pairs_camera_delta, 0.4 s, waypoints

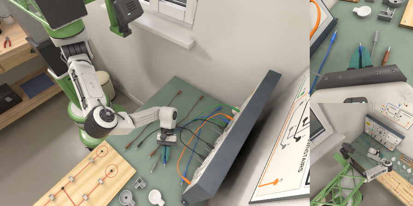R 52 280 798, -8 99 8, -99 -9 9, 10. Base. Camera 1691, -2 -58 -81

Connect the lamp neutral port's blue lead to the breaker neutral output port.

position x=+8 y=-126 z=-88 rotation rx=-0.1 ry=-11.4 rz=-16.3 grip=-10 | base forward=+0 left=+0 turn_left=+0.0
